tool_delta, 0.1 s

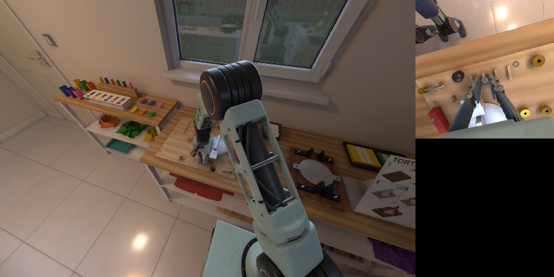R -24 696 441, 0 100 0, -95 0 31, 22. Base. Camera 730, 0 75 66, 100 0 0

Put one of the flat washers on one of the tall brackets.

R500500500500500500489 B500500500
